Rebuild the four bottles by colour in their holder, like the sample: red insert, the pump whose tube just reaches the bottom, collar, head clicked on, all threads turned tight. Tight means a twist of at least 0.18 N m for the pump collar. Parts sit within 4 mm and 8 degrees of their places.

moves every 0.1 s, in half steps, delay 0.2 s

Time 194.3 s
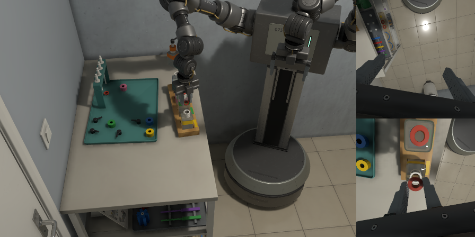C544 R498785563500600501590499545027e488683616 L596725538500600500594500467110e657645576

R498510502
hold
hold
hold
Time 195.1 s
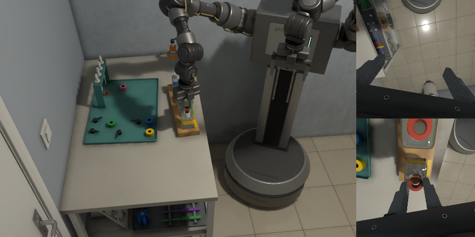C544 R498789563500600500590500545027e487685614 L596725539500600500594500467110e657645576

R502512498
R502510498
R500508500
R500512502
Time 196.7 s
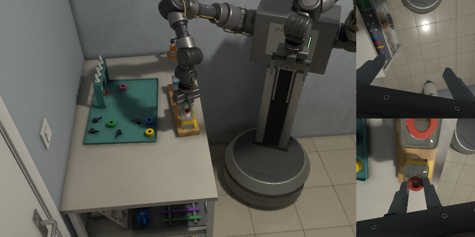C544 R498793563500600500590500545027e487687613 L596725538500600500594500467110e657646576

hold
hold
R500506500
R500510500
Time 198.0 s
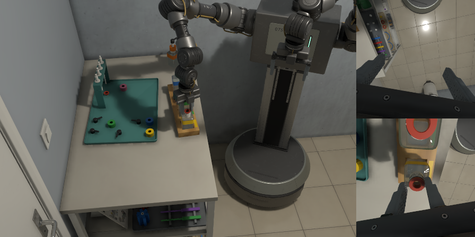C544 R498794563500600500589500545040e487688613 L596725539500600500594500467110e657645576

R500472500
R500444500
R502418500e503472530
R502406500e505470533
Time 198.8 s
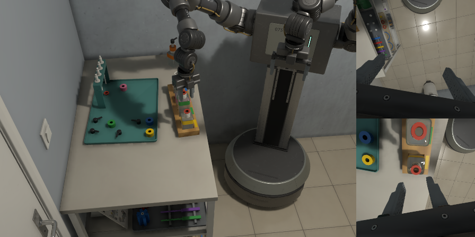C544 R498770563500600500589500545040e489678621 L596725539500600500594500467110e657646576

R500500500
hold
hold
R502510500e500510498 L502510500e500508500
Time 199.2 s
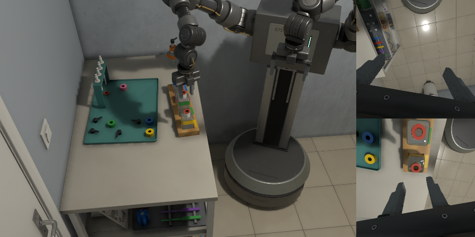C544 R498769563500600500589500545040e489678621 L596725538500600500594500467110e657646576

R502526500e500526498 L502526500e500526500
R500542500e500540498 L500542500e500540498
R498550500e498546498 L498550500e498544496
R498552500e496546498 L500550500e498544496
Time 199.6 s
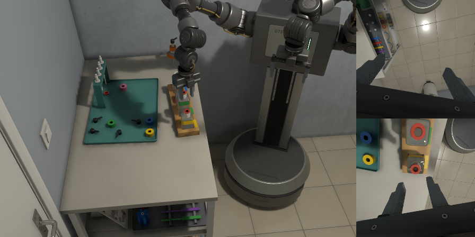C544 R498774563500600500589500545040e489683621 L596731539500600500594500467110e657650576

R500544500e500542498 L500544500e500542498
R502536500e502540500 L502538500e500542502
R502524500e504534502 L502526500e501538506
hold
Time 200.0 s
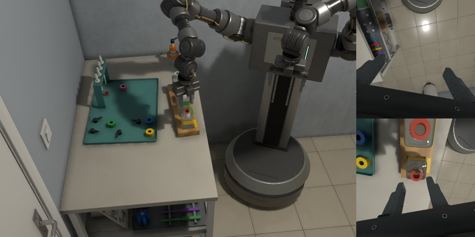C544 R498784563500600500589500545040e488690621 L596740538500600500594500467110e657658575

hold
hold
hold
R500502500 L500502500
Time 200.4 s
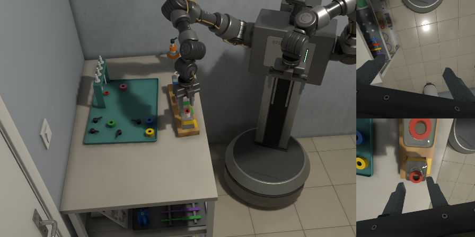C544 R498785563500600500589500545040e489694621 L596742539500600500594500467110e658662576

R500496500500500500505
R496476504
R487462509502498502500
R466476523503492508500
R442500538505486513500
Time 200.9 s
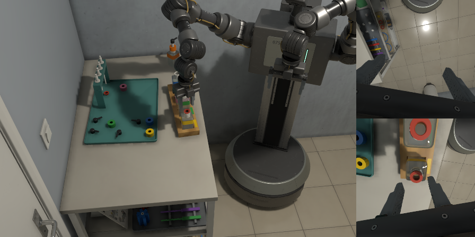C544 R497782563500600500589500545045e490692623 L596742538500600500594500467110e657662576

R416520554508482517500
R402530561510478519500
R397532564510476521500
R397532566512476521500e475522532
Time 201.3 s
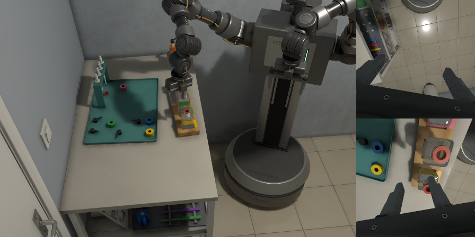C544 R483783572489599504583507555045e487692629 L596742539500600500594500467110e657662576

R399532566514478521500
R397532566514478521500
R397532564514478521500
R397530566514478521500
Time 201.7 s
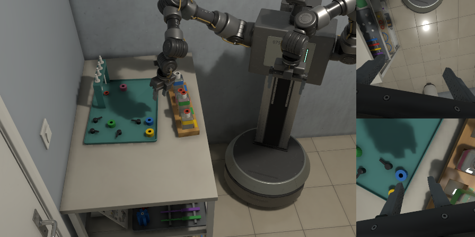C544 R460790587473596510571513569045e482697635 L596742539500600500594500467110e657662576

R397530566516478520500
R397530564518480520500
R397530564518480520500
R397530566518480520500
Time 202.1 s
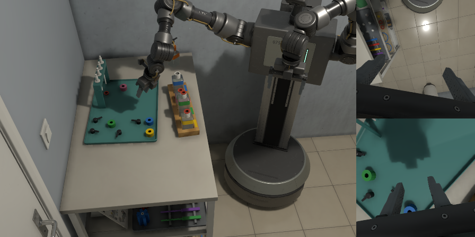C544 R438797601458590515556513582045e478703641 L596742539500600500594500467110e657662576

R397530564518480518500
R397530564520480518500
R399530564520482518500
R408530557518484518500
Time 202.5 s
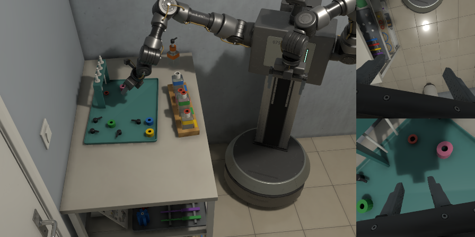C544 R418803613446582519544508590045e475709644 L596742539500600500594500467110e657662576

R428532541513490513500
R449528523505494507500
R475516510
R494504503500500502500
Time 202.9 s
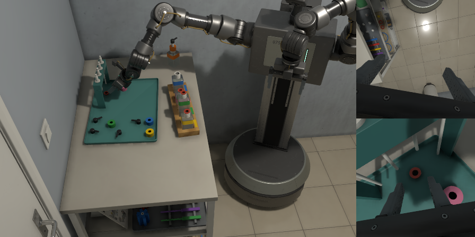C544 R399810625435573523533500594045e471717645 L596742539500600500594500467110e657662576

hold
hold
hold
R498502500
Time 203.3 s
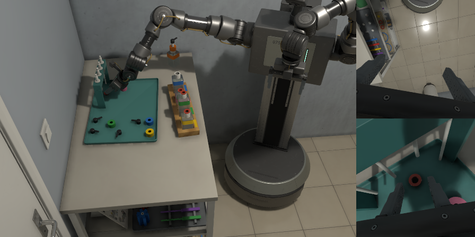C544 R396812627434572523532500595045e471720645 L596742539500600500594500467110e657662576

R488512501
R476524504
R473528507
R477526508
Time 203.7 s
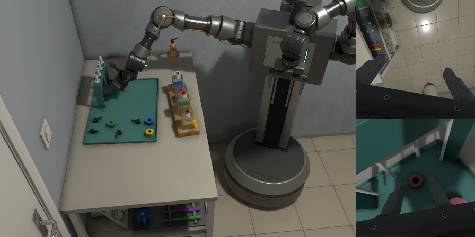C544 R394813627434572522532500595045e470721644 L596742539500600500594500467110e657662576

R487514505
hold
hold
hold
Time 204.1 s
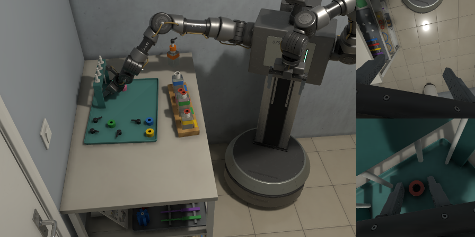C544 R389819628434572523532500595045e469726642 L596742539500600500594500467110e657662576

R500500500500498500460
R500502500500498500460
R500500500500500500460
R500498498500500500460
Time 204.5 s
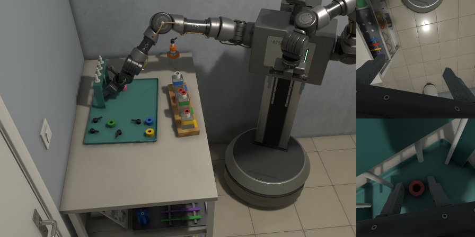C544 R390818628434572522532500595045e469726643 L596742538500600500594500467110e657662576

R500498498500500500472
hold
R504496500
R522480496498502500500
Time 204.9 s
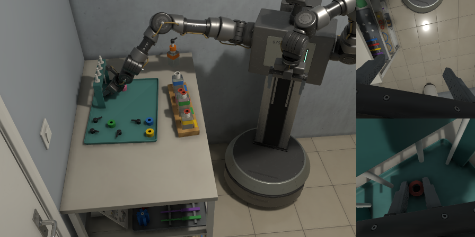C544 R389818628434572522531500595027e469726642 L596742539500600500594500467110e657662576

R547462491496508498500
R581452494491526491500
R606454501485544484500
R620454506486554482500
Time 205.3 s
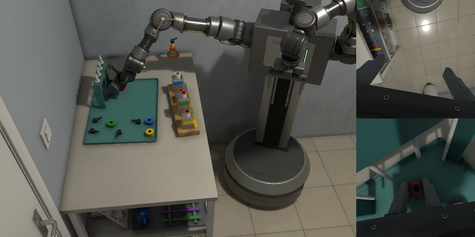C544 R397813627436573523536502593027e471719646 L596742539500600500594500467110e657662576

R624456508488560481500e521448486
R626456507492564483500e532434459
R628454507497566486500e542426446
R630452507501566488500e548426446
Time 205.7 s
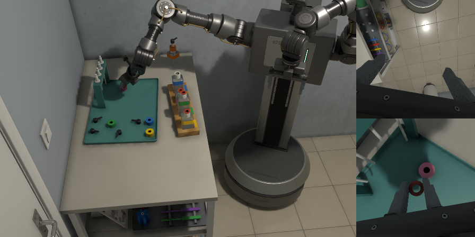C544 R422804628458583536570505571027e475707644 L596742539500600500594500467110e657662576

R628452509503564490500e540444462
R628452509509564493500e540450464
R628452507513564495500e538458466
R628452507517564496500e535464467
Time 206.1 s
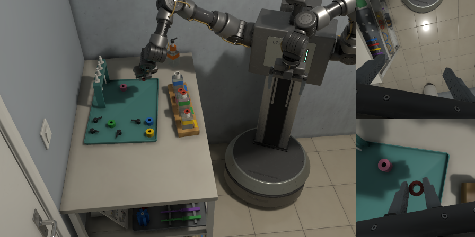C544 R446795629481585549593500537027e482696637 L596742538500600500594500467110e657662576

R626452505520562498500e537466468
R612456505522554500500e529474471
R592468503520544500500
R560496502514530499500
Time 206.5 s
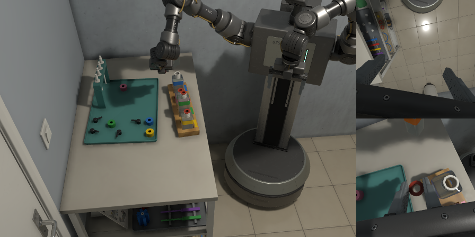C544 R476783631510578562599498487027e492686630 L596742538500600500594500467110e657662576

R530520501508516499500
R512520501
R504508500
hold
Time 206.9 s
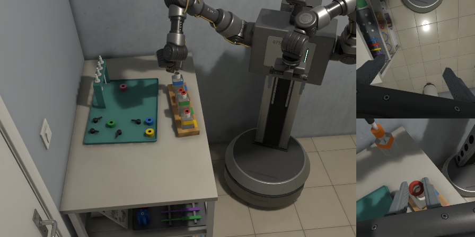C544 R487782631521572565595500469027e491688628 L596742539500600500594500467110e657662576

hold
hold
hold
hold
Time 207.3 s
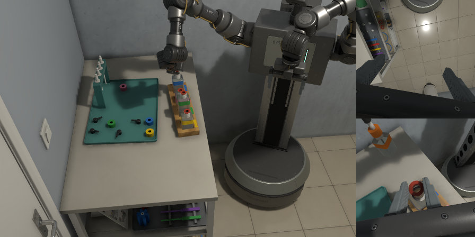C544 R488783631522572566595500468027e491688628 L596742539500600500594500467110e657662576

R500500498
R500500498
R500500500
hold
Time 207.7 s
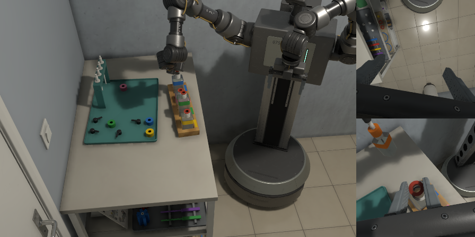C544 R487784631522572566595500468027e491688628 L596742539500600500594500467110e657662576

hold
R499500494502500500500
R499502490
R499506492
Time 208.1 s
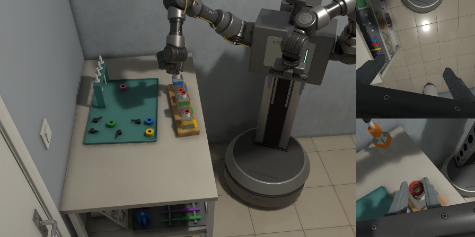C544 R487784631522572566595500468027e491689627 L596742539500600500594500467110e657662576

R500508498
R500508500
R500506502
R500506500
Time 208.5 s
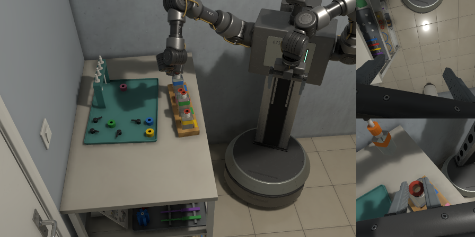C544 R487785630522572566595500468027e491690625 L596742538500600500594500467110e657662576

R502508500
R502510500
R500508500
R500512500
